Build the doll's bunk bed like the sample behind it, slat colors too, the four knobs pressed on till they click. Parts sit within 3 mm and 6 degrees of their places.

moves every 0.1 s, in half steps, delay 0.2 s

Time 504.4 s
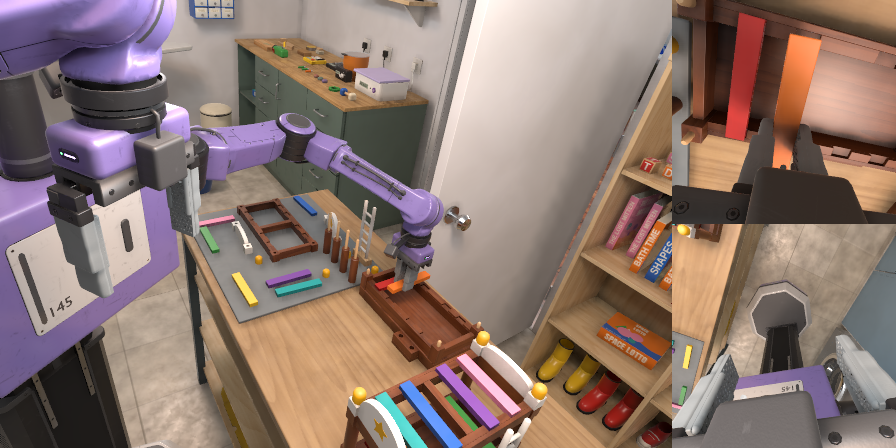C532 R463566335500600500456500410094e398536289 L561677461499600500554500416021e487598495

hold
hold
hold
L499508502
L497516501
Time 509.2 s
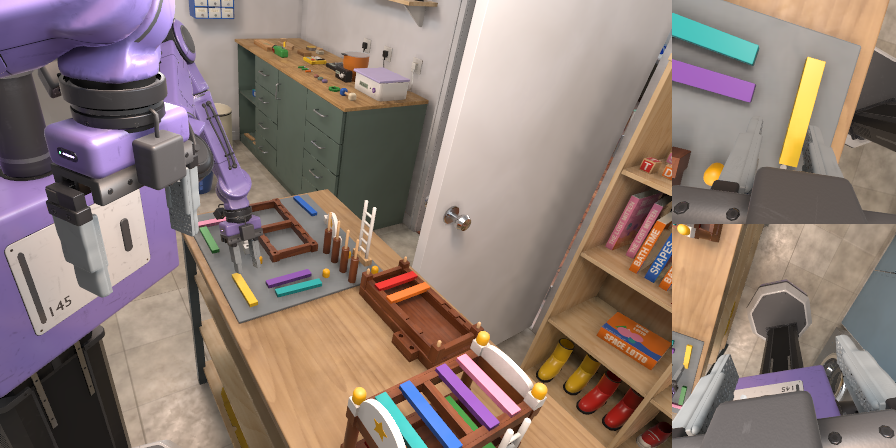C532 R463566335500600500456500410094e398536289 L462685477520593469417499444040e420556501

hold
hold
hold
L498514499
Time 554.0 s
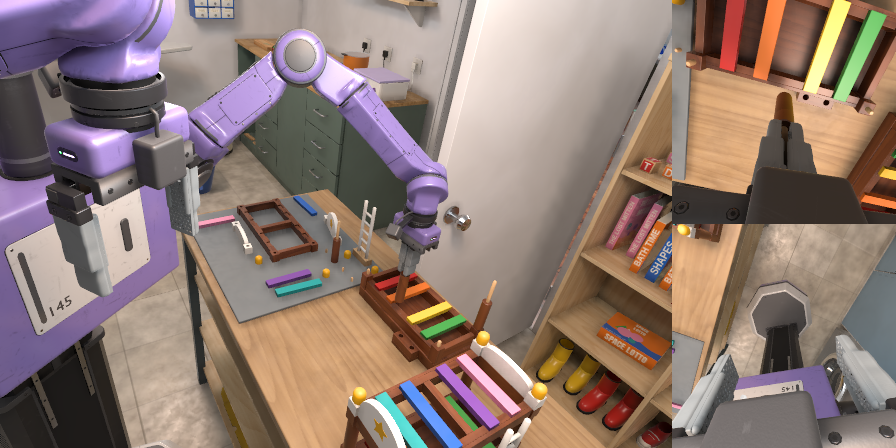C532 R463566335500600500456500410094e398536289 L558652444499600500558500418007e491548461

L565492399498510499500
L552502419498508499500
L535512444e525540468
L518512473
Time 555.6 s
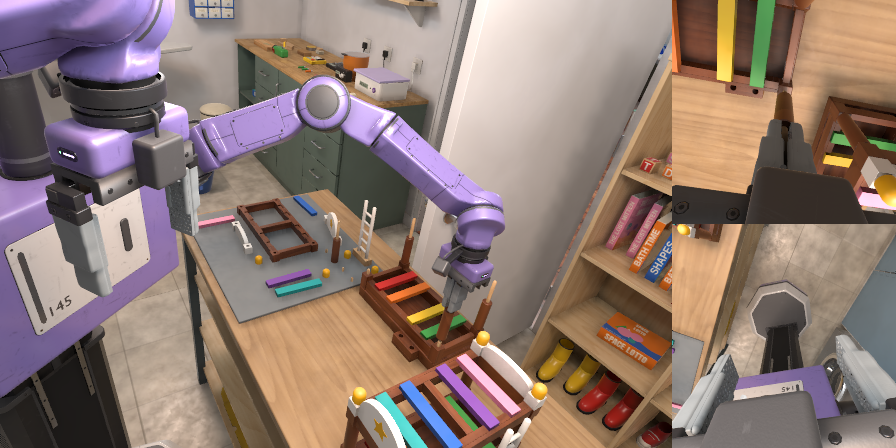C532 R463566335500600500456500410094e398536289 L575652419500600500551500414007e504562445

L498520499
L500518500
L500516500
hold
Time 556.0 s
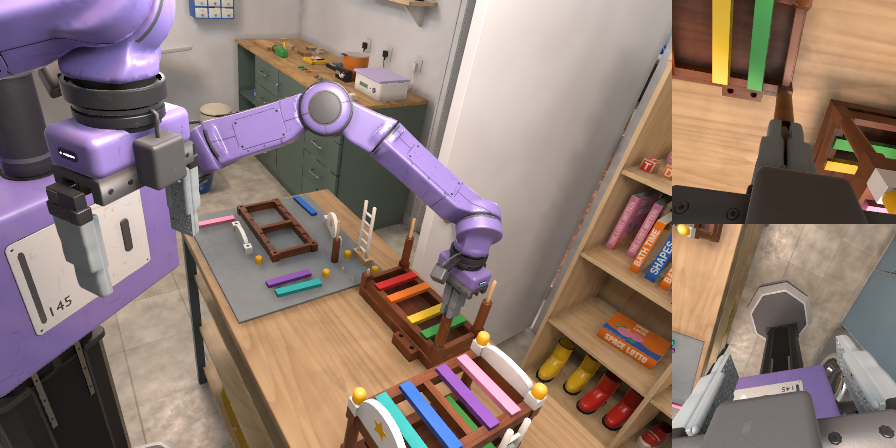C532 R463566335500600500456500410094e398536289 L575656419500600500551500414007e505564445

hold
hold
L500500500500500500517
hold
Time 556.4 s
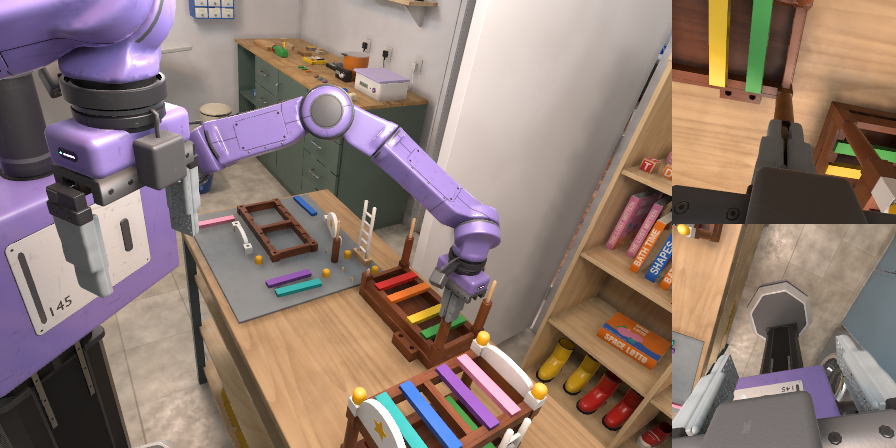C532 R463566335500600500456500410094e398536289 L575659419500600500551500414007e505565445

hold
hold
L500496500
L498480499
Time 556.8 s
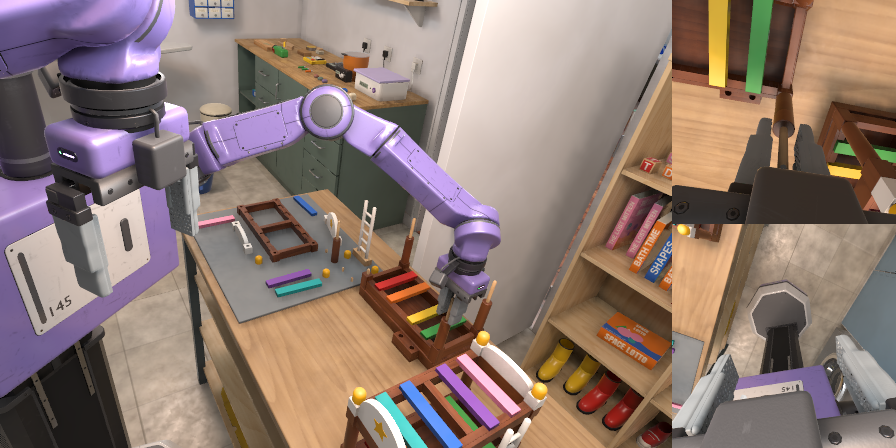C532 R463566335500600500456500410094e398536289 L575659419500600500551500414024e505566445

L498460499
L500430500
L497414505e478458506
L485424526e472450521
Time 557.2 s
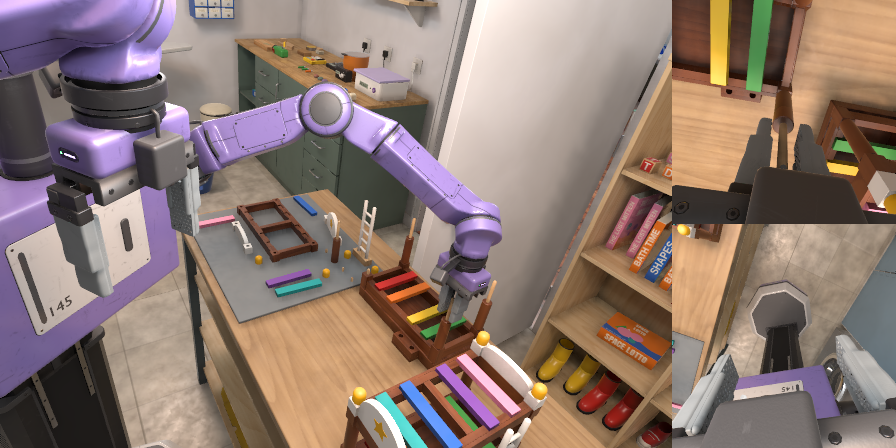C532 R463566335500600500456500410094e398536289 L575656419500600500551500414024e504564445

L466450550
L450480582
L442496596
L455504573e467488580
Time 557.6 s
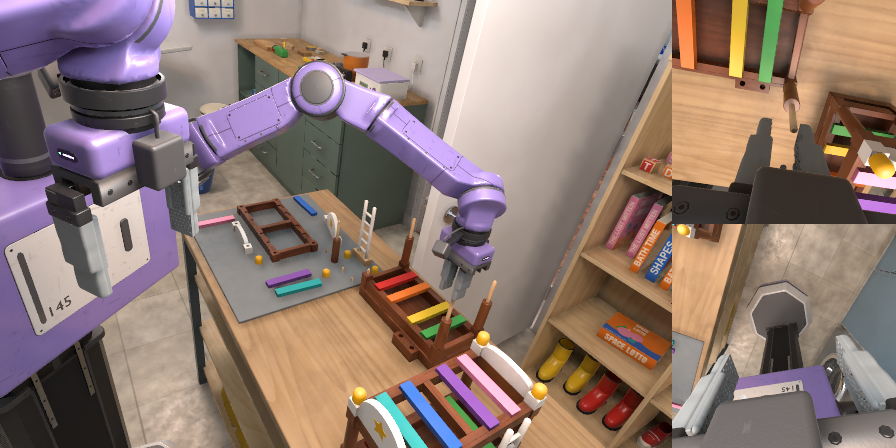C532 R463566335500600500456500410094e398536289 L573643423500600500551500414024e500556449

L474504536e486516573
Le500540564
L501500498e504550560
Le505554556
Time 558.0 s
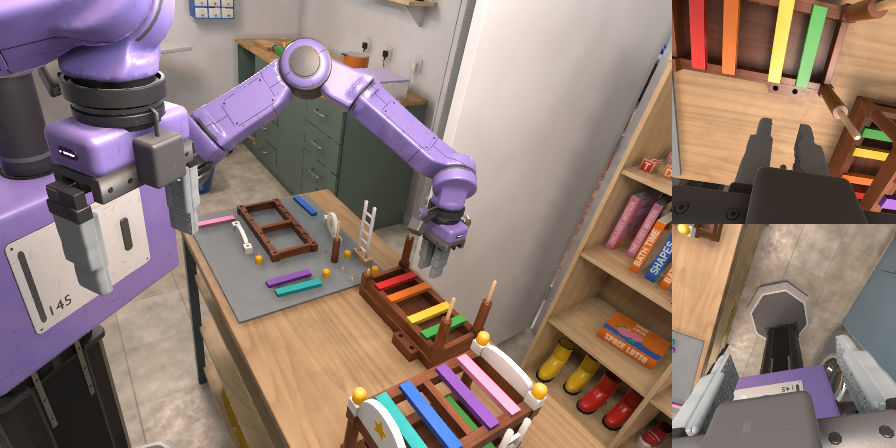C532 R463566336500600500456500410094e398536289 L565642436500600499551499414024e494553463

Le505556551
Le505558547
Le505558540
Le502558536
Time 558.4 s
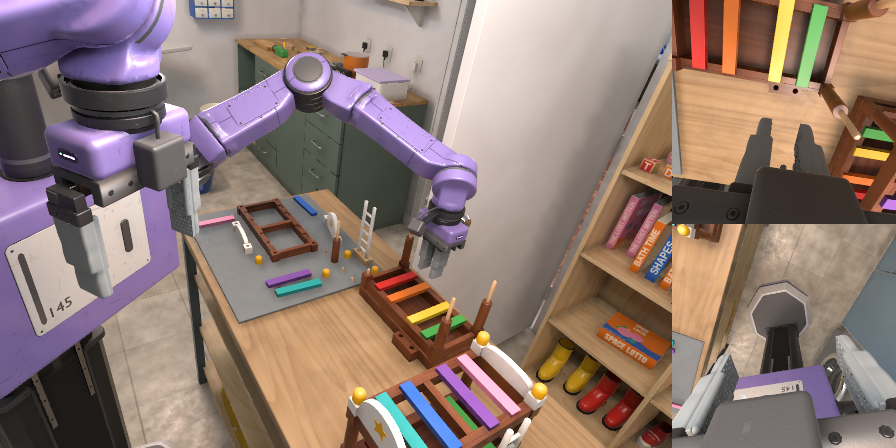C532 R463566335500600500456500410094e398536289 L565642435500600500551500414024e495562474

Le504558530
Le505556524
Le502552520
Le503550515
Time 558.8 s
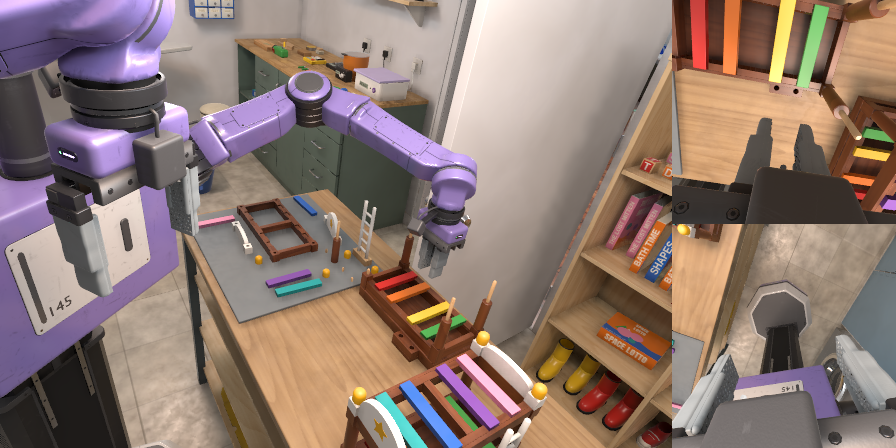C532 R463566335500600500456500410094e398536289 L565642435500600500551500414024e496572480

Le502548513
L500500500e501544510
Le503546506
Le501542505
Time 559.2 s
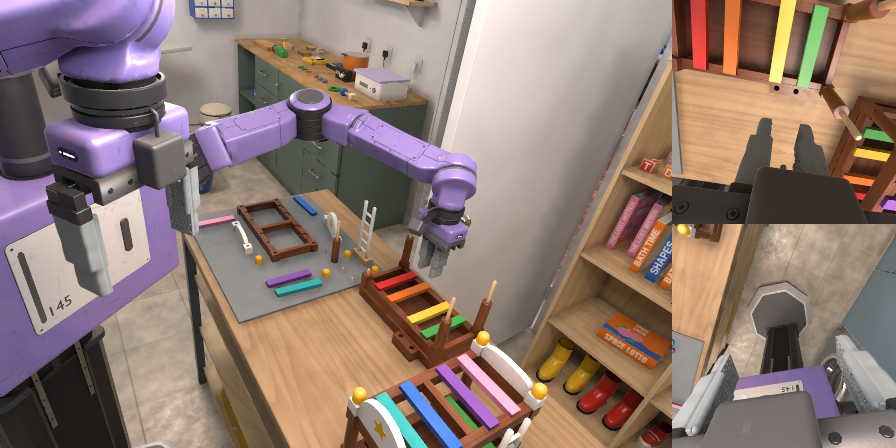C532 R463566335500600500456500410094e398536289 L565642436500600500551500414024e496581483

Le502544504
Le504540500
Re500500500 Le503540499
Re502500501 Le501538498
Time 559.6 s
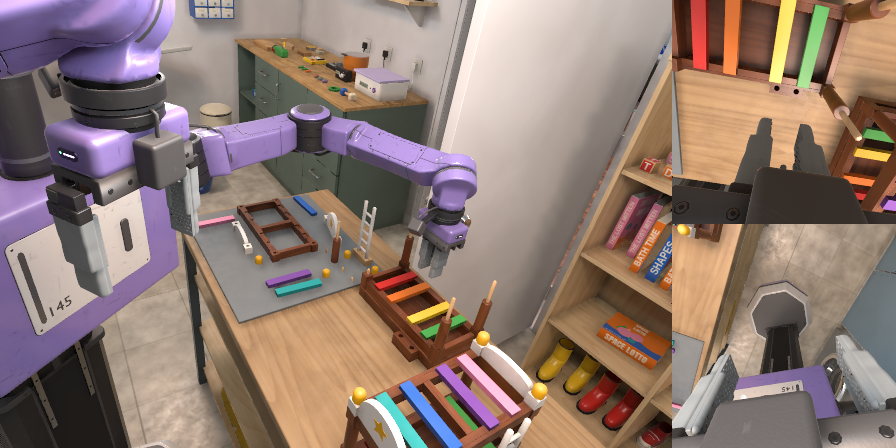C532 R463566335500600500456500410094e398536289 L565642436500600500551500414024e497589484

Le499538497
L490502517500500500508e489534512
L466506554
L445510591
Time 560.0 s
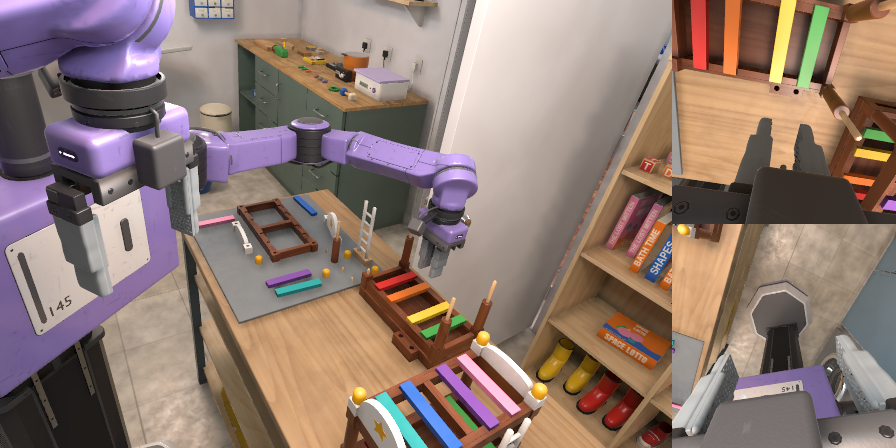C532 R463566335500600500456500410094e398536289 L565643436500600500551500414024e497596484

L431512610
L428514616500500500500
L429516614
L430518612
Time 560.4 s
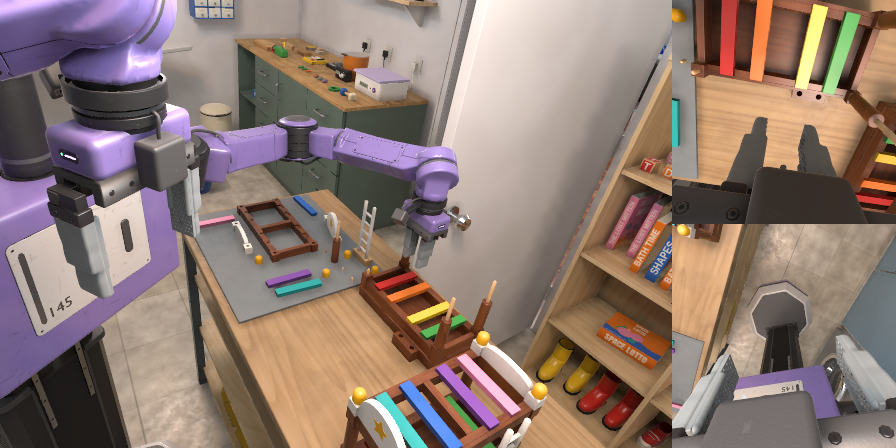C532 R463566335500600500456500410094e398536289 L558644448500600500551500414032e488597495

L431518610
L429518611
L429520614e401464535
L429522614e403466527
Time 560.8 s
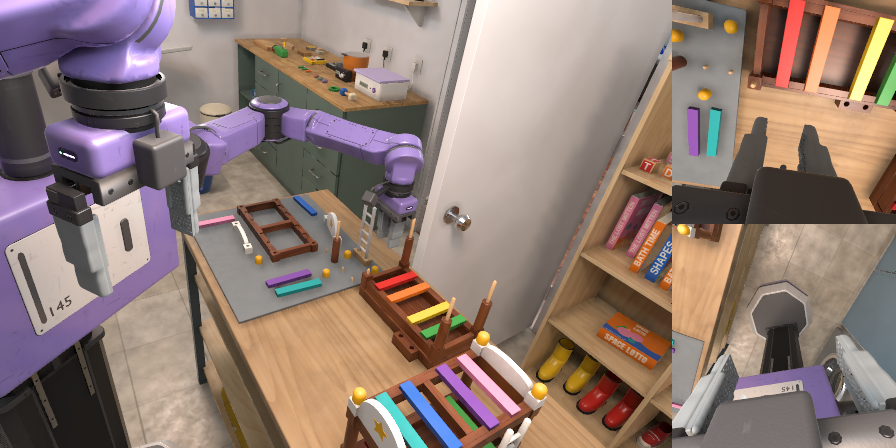C532 R463566335500600500456500410094e398536289 L545647469500600500551500414032e470591507

L430524612e408466518
L432526609
L432528609
L440530595
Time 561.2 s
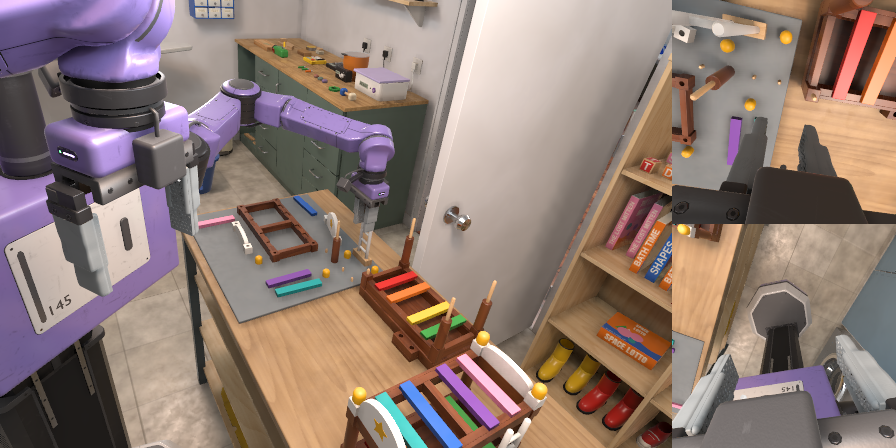C532 R463566335500600500456500410094e398536289 L533651489500600500551500414032e453586512

L455532573
L472528544
L488516521
hold
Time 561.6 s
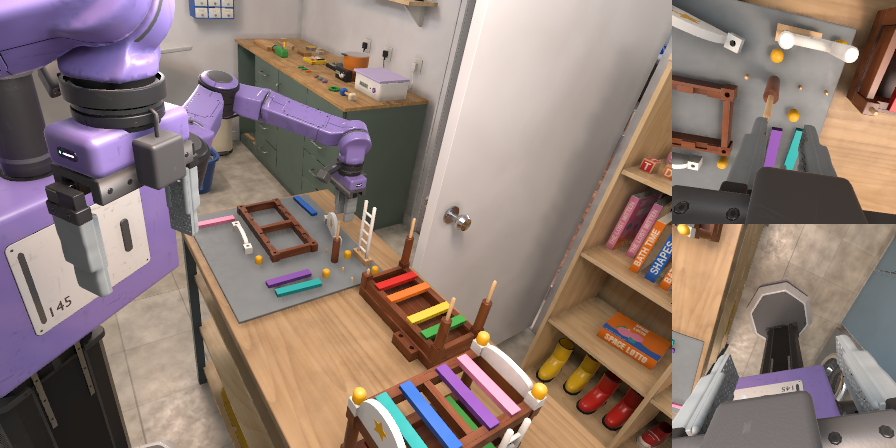C532 R463566335500600500456500410094e398536289 L522656506500600500551500414032e440583513

hold
hold
hold
L500512500
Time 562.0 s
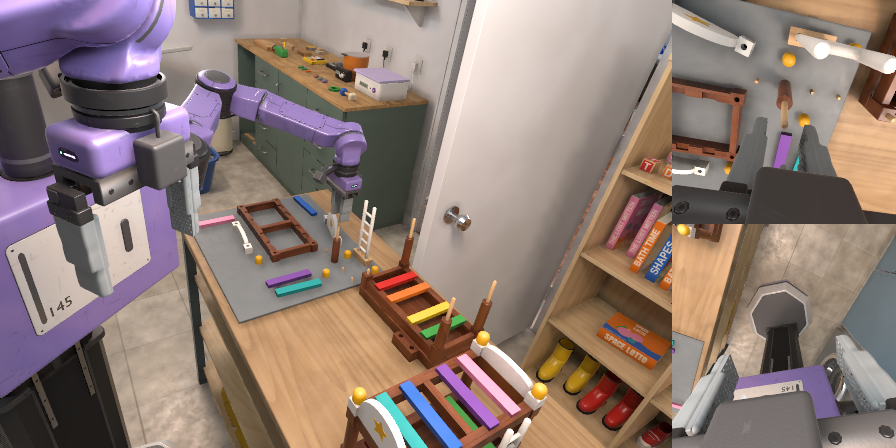C532 R463566335500600500456500410094e398536289 L521658509500600500551500414032e439583513

L501526498
L501542498
L501550498
L500556500
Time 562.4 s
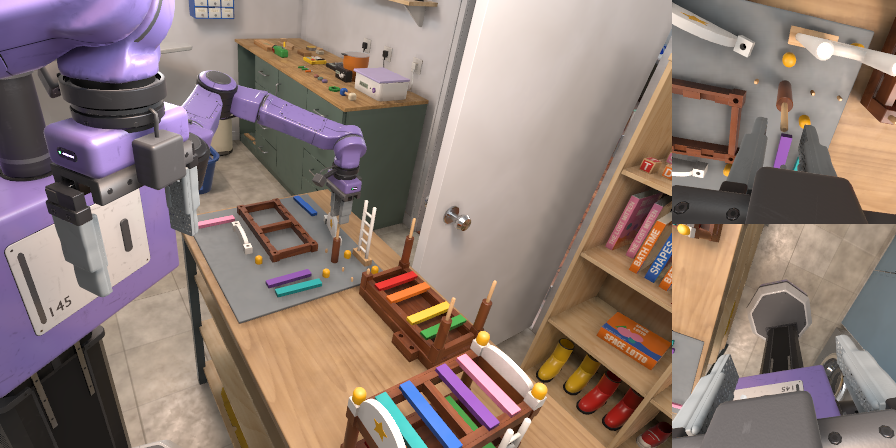C532 R463566335500600500456500410094e398536289 L521661509500600500551500414032e440584513

L499556502
L500548500
L500538500
L498522499
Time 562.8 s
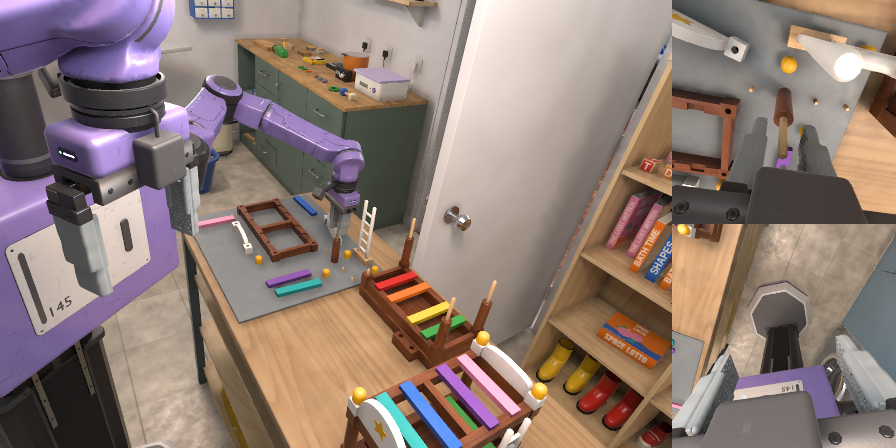C532 R463566335500600500456500410094e398536289 L521671509499600500551500414032e442586514

L498510499
hold
L500498500500500500468
hold
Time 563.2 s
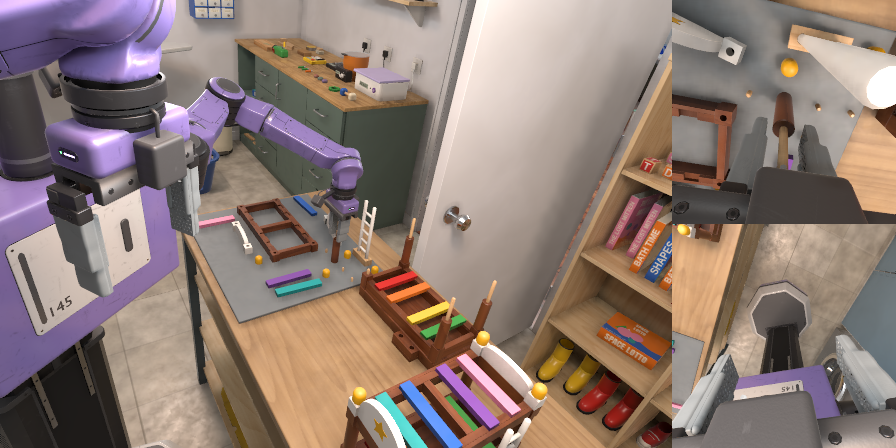C532 R463566335500600500456500410094e398536289 L521675509500600500551500414032e443587514

hold
L500500500
hold
hold
L500494500
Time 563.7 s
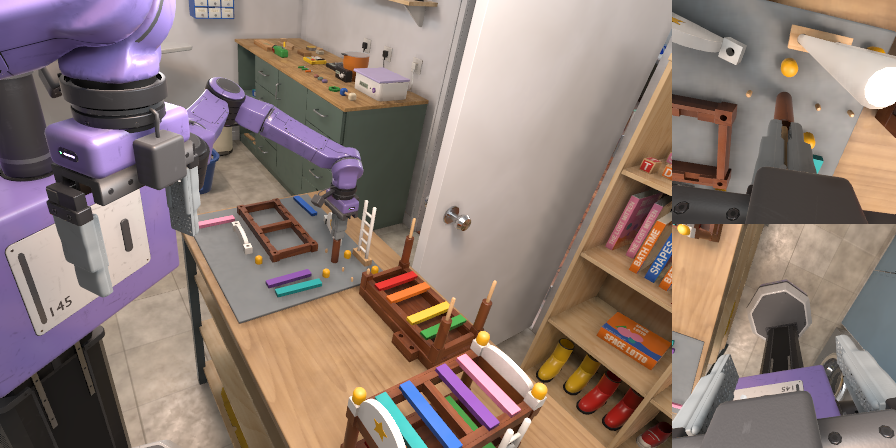C532 R463566335500600500456500410094e398536289 L521675509500600500551500414007e443587514

L500486500
L500470500e491486499
L502456497
L510444483
L522440462
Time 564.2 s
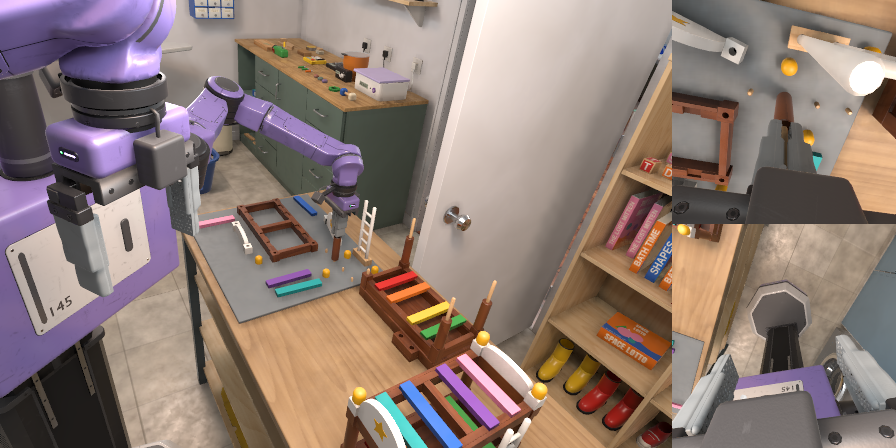C532 R463566335500600500456500410094e398536289 L521672509500600500551500414007e443587514

L538442439
L550448422
L557454410500500500500
L559460407
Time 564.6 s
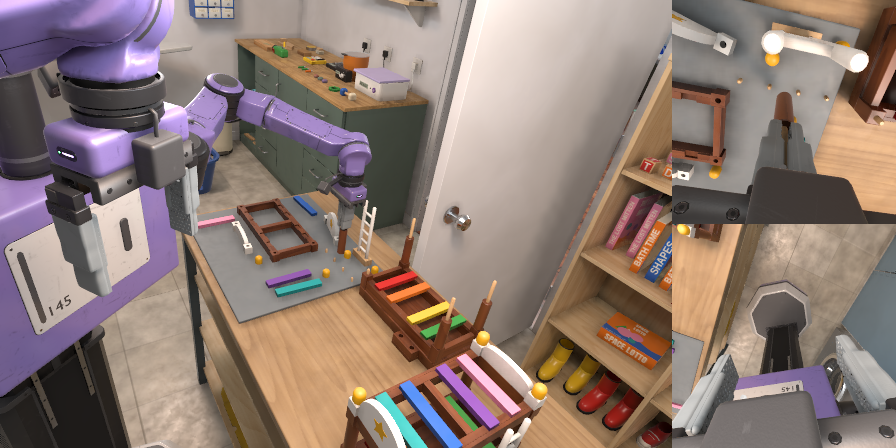C532 R463566335500600500456500410094e398536289 L525661502500600500551500414007e444585513

L559462407
L556464412
L545472431
L531480451
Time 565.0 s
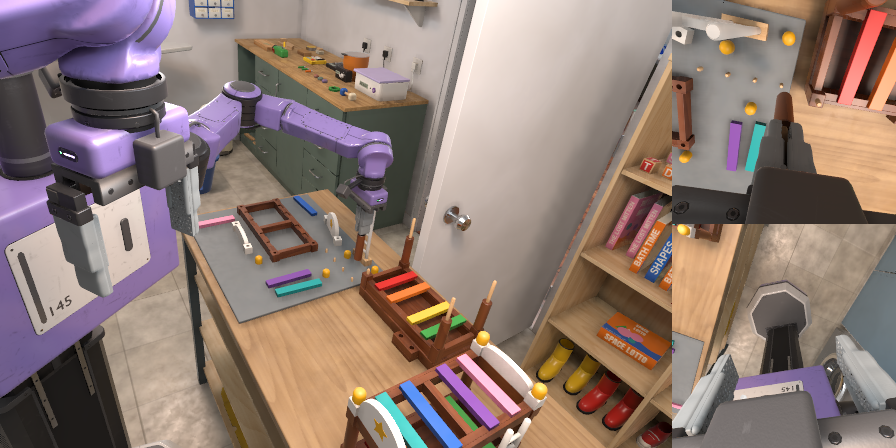C532 R463566335500600500456500410094e398536289 L535654485500600500551500414007e455587512

L517490475
hold
hold
hold
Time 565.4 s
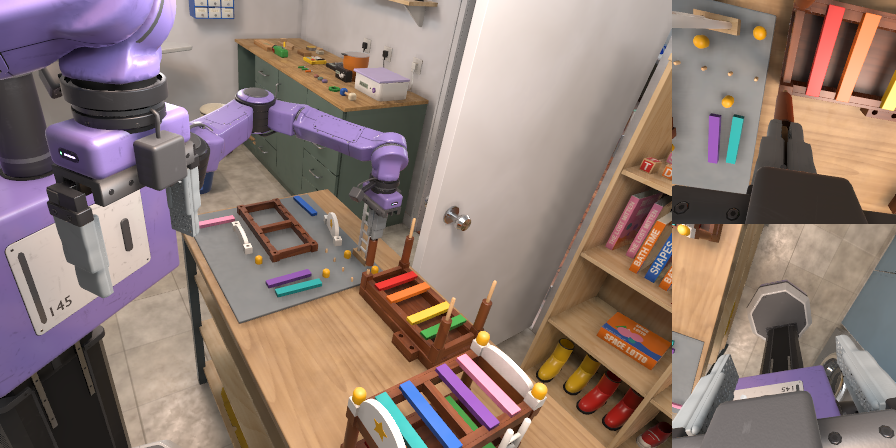C532 R463566335500600500456500410094e398536289 L541651477500600500551500414007e463590510

hold
L498512499
L499524497
L498528499
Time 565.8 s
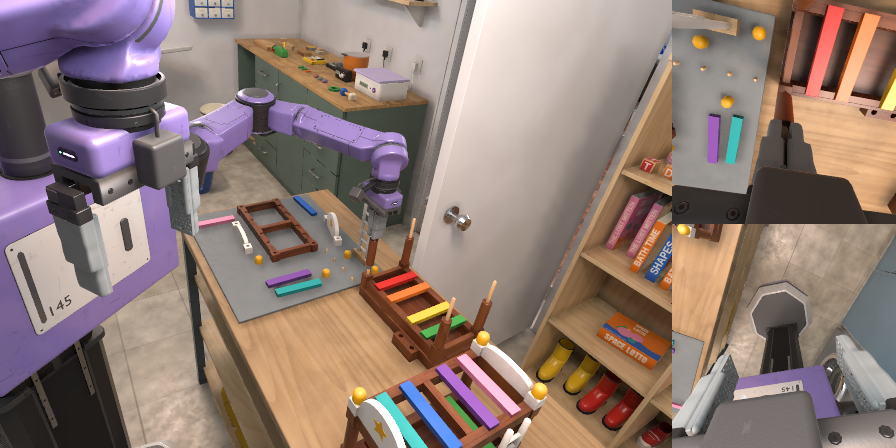C532 R463566335500600500456500410094e398536289 L541651477500600500551500414007e464590509

L500522500
L500518500
L500518500
L500518500
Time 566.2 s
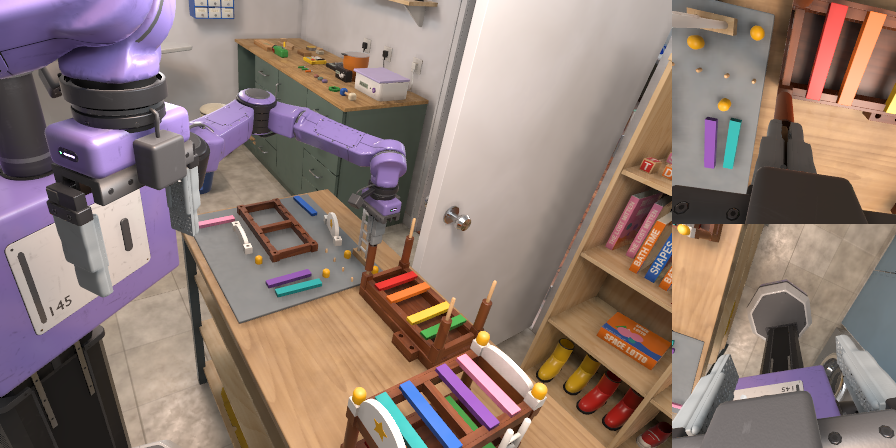C532 R463566335500600500456500410094e398536289 L541655477500600500551500414007e464590509

L500516500
hold
hold
hold
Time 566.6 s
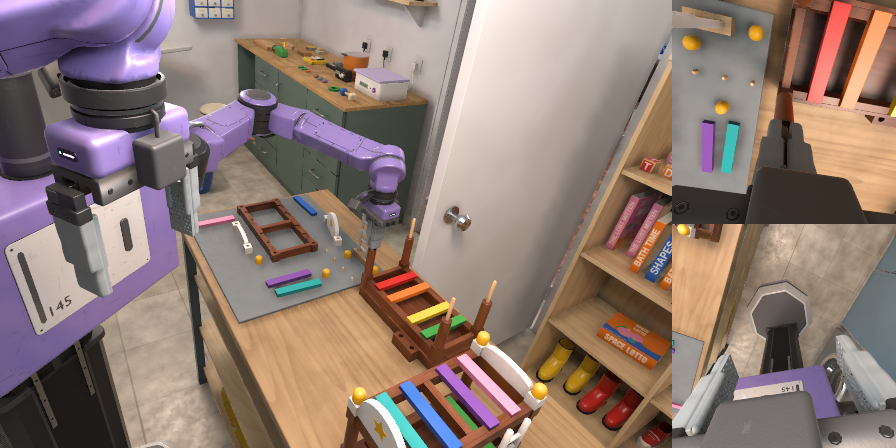C532 R463566335500600500456500410094e398536289 L541658477500600500551500414007e464590509

L500502500500500500517
hold
hold
hold
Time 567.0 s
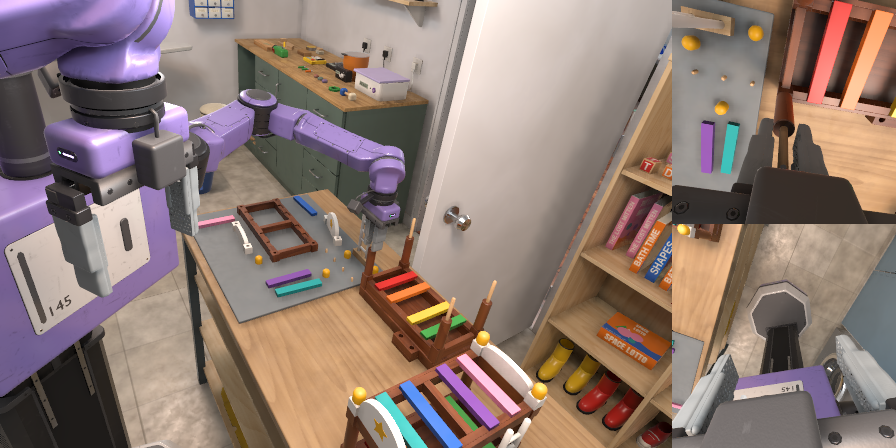C532 R463566335500600500456500410094e398536289 L541659477500600500551500414024e464591509

L498496499
L498480499
L500458500
L500430500
L500412500
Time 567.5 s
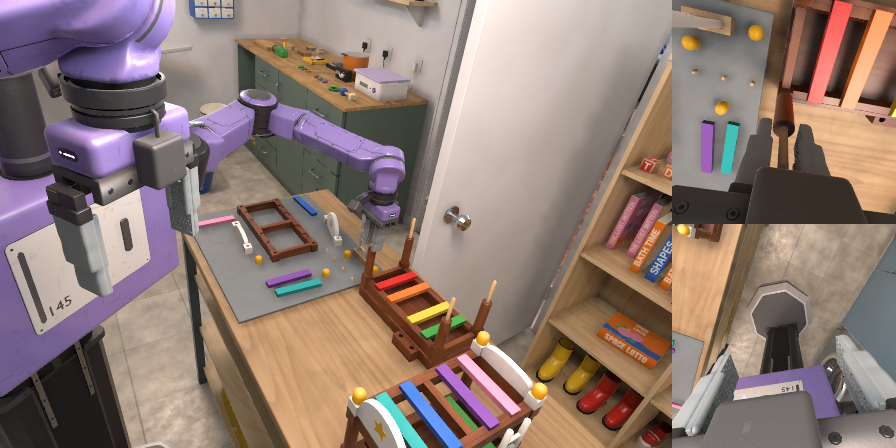C532 R463566335500600500456500410094e398536289 L541658477500600500551500414024e464590509

L500416500
L500436500e501490498
L500460500
L500478500
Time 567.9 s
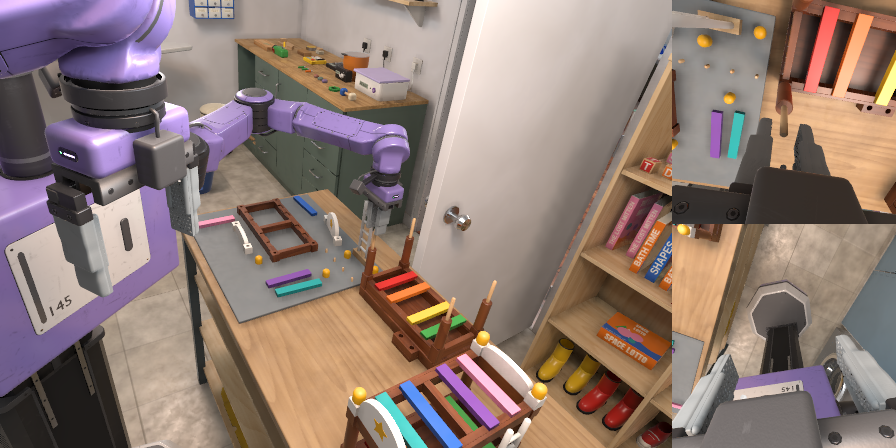C532 R463566335500600500456500410094e398536289 L541644477500600500551500414024e463590510

L500488500
hold
hold
hold
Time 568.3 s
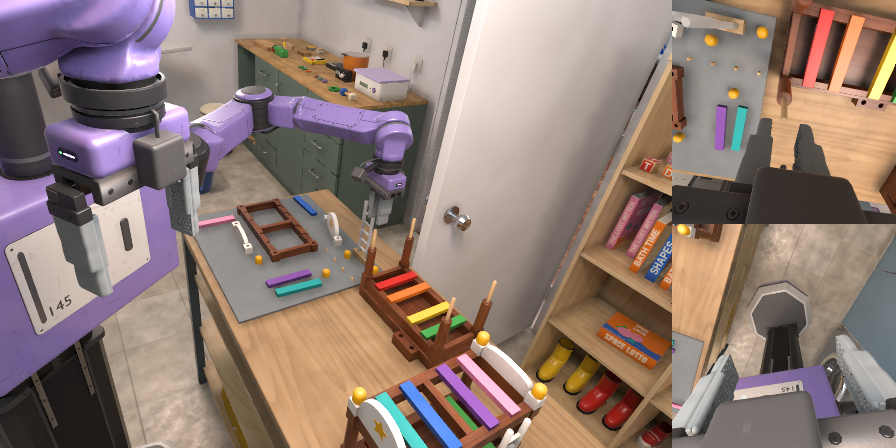C532 R463566335500600500456500410094e398536289 L541639477500600500551500414024e463589509

B500500499
B500500490
B500500477
L502500497 B500500469
B500500475
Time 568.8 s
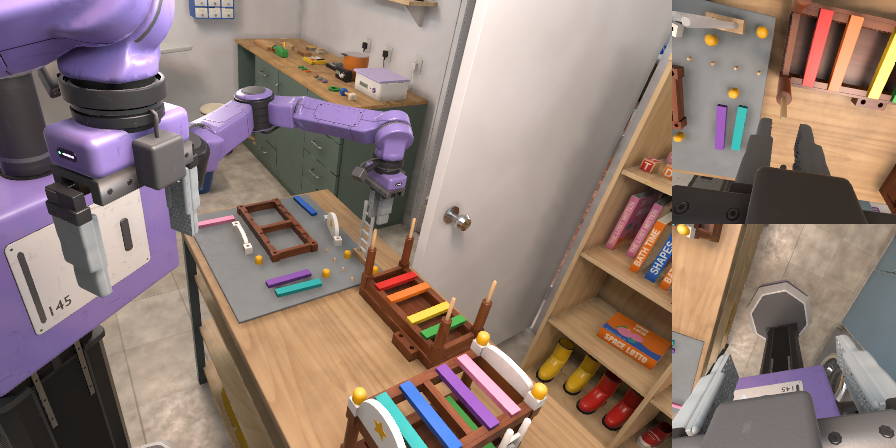C532 R463566335500600500455500411094e398536289 L541638476500600500551500414024e464589509

hold
L498500503
hold
hold
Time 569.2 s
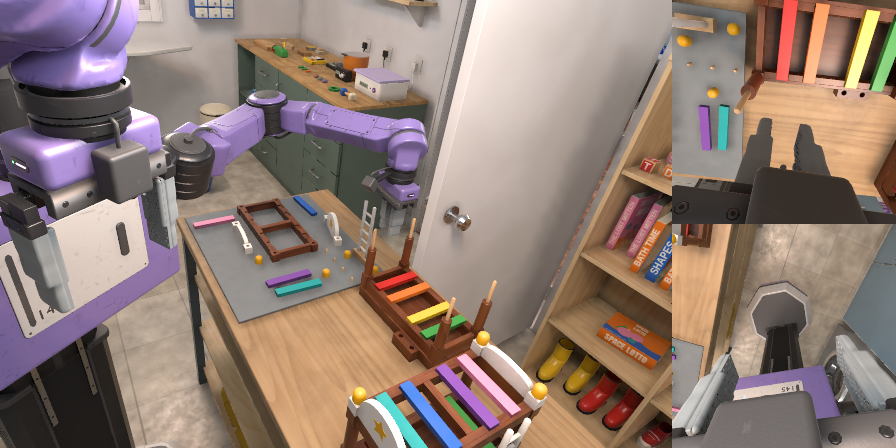C532 R459566330500600500449500414094e390536289 L547638465500600500545500411024e472589504

hold
hold
L489500482
L476504465
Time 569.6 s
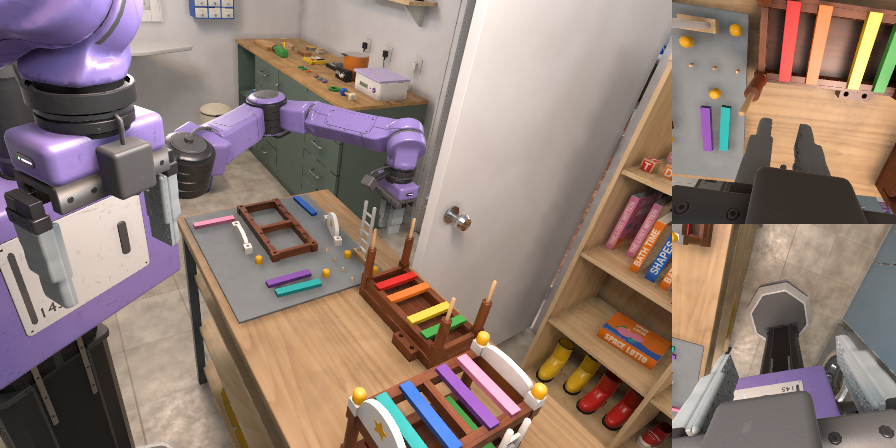C532 R459566331500600500450500414094e391536289 L546639467500600500545500411024e471589504

L458508436
L442510413
L431512395
L426514388
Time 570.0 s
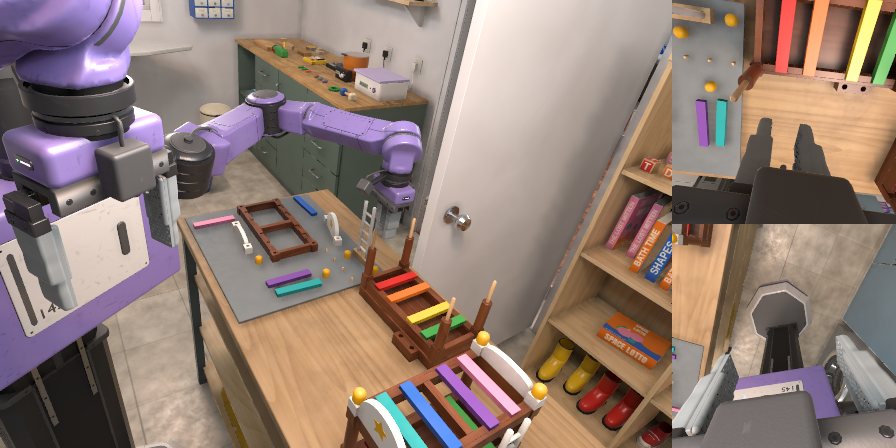C532 R459566331500600500450500414094e391536289 L543639462500600500545500411024e471589505

L428514389
L430514394
L444510414500502500500
L458506436
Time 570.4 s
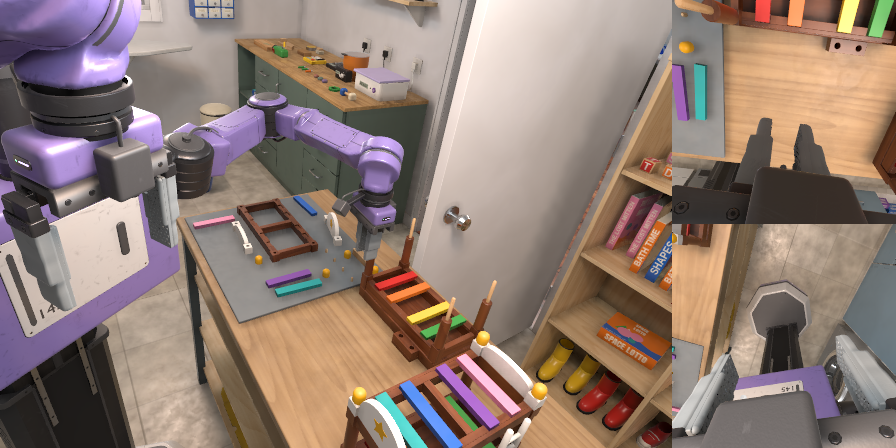C532 R459566331500600500449500414094e391536289 L530642443500600501545500411024e473590504

L478504466
L490502485
hold
hold
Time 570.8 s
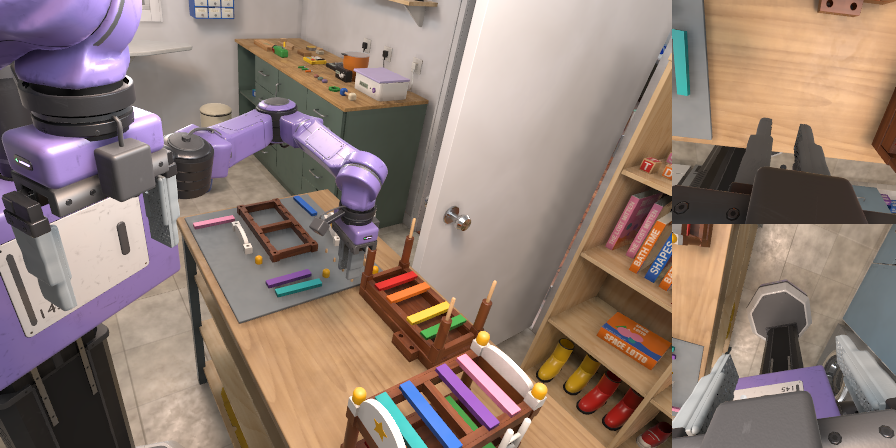C532 R459566331500600500450500414094e391536289 L522643430500600501544501410024e478592501

hold
hold
L499500497
L501504491497502501500
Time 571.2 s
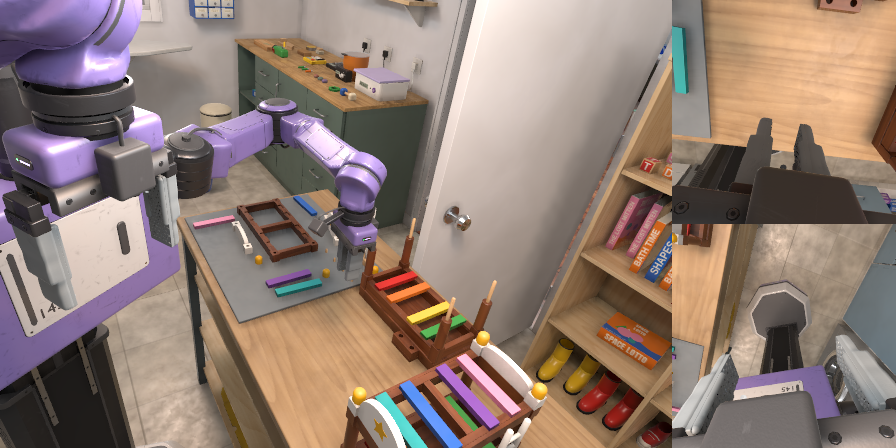C532 R459566331500600500450500414094e391536289 L522643430500600501544500410024e478592501

L499512481494504499500
L501518470492506498500
L501524459490508497500
L499528446488510497500
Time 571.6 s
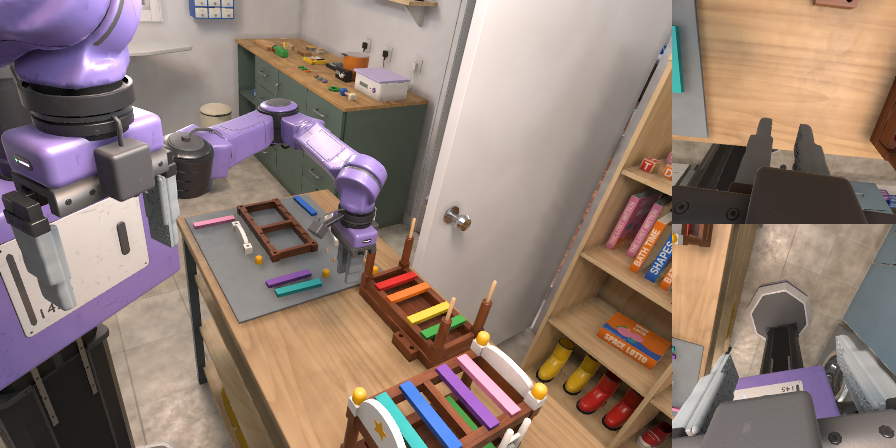C532 R459566331500600500450500414094e391536289 L522644428500600498543498410024e478592501

L496534435484512495500
L492538426480514495500
L486540416478514494500
Re502500501 L481540410477514496500e533506475
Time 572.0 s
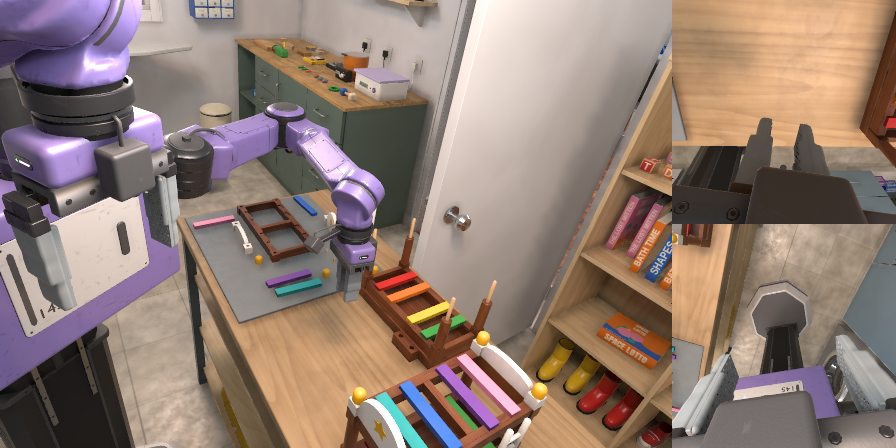C532 R459566331500600500449500414094e391536289 L521650418502600491537491408024e482593499

L475538404477516496500e537502473
Re500500500 L468538403474516497500e536490470
L460540405473516498500e537486468
Re499498497 L458538413473514498500e532478468
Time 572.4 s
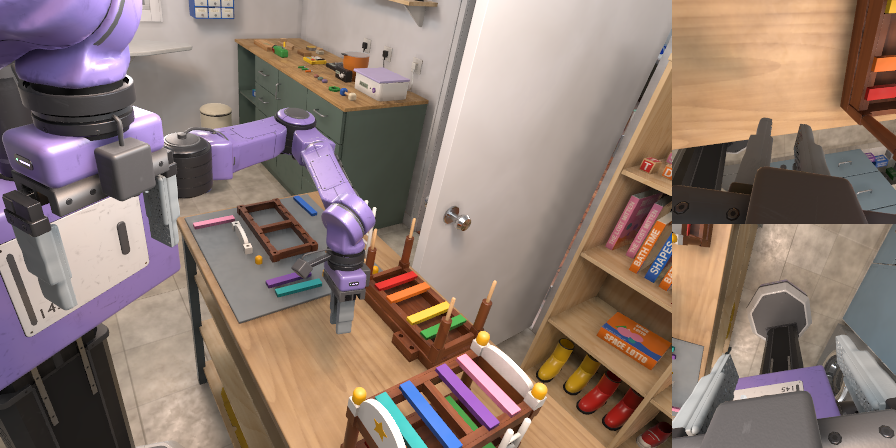C532 R459566331500600500449500414094e391536289 L518657402503597477528477407024e488595494

Re499500497 L454536425474512501500e531472467
L454534436476508502500e527462469
L456532452477506503500e523458469
L462530466479502504500e518450473
